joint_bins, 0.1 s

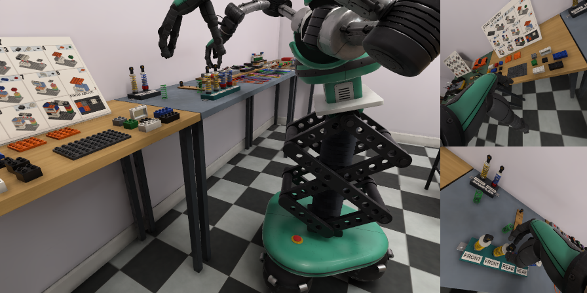R joints 140 39 -112 121 78 -85 102, 503 -109 935, -1 -1 -100, 92 -39 -1, 25, tips 15 27 124, 24 67 126, 6 66 126, -10 40 63, -22 40 57. L joints 120 114 -68 130 92 -89 27, 362 432 1021, -1 -1 -100, -98 -19 1, 96, tips 15 12 123, 21 -106 124, 4 -106 125, -13 -107 122, -28 -104 102. Torso joints 149. Base. Camera 139 951 1042, 29 -87 -41, -95 -30 -3

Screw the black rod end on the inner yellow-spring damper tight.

125 142 129 130 130 151 82 66 128 128 128 128 128 128 128 128 128 128 128 128 128 128 128 128 128 128 128 128 128 128 255 128 128 128 128 128 128 128 128 128 128 128 128 128 128 128 128 128 128 128
